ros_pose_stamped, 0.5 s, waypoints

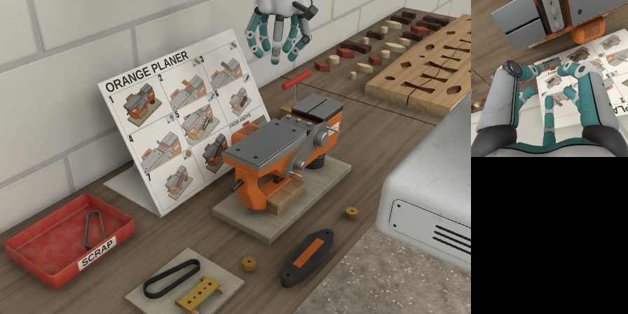R 599 -207 283, 7 1 -100, 96 26 7, 55, tips 0 -35 147, 33 -11 147, 20 29 146, -21 28 147, -34 -11 146. Base. Camera -1 673 698, 53 -65 -54, -78 -63 0
pose: {position: {x: 0.5992, y: -0.2075, z: 0.2828}, orientation: {x: 0.609, y: 0.793, z: 0.024, w: 0.027}}
gripper: {position: 0.0547}
thumb: {thumb_x: 0.0000, thumb_y: -0.0354, thumb_z: 0.1470}
index: {index_x: 0.0333, index_y: -0.0108, index_z: 0.1470}
middle: {middle_x: 0.0204, middle_y: 0.0287, middle_z: 0.1462}
ring: {ring_x: -0.0212, ring_y: 0.0284, ring_z: 0.1470}
little: {little_x: -0.0340, little_y: -0.0113, little_z: 0.1461}
base: {forward: 0.0000, left: 0.0000, turn_left: 0.000}

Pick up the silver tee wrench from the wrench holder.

pose: {position: {x: 0.6061, y: -0.3279, z: 0.2657}, orientation: {x: 0.675, y: 0.736, z: 0.035, w: 0.038}}
gripper: {position: 0.0545}
thumb: {thumb_x: 0.0000, thumb_y: -0.0354, thumb_z: 0.1471}
index: {index_x: 0.0338, index_y: -0.0105, index_z: 0.1471}
middle: {middle_x: 0.0205, middle_y: 0.0282, middle_z: 0.1460}
ring: {ring_x: -0.0204, ring_y: 0.0280, ring_z: 0.1465}
little: {little_x: -0.0333, little_y: -0.0110, little_z: 0.1461}
base: {forward: 0.0000, left: 0.0001, turn_left: 0.000}
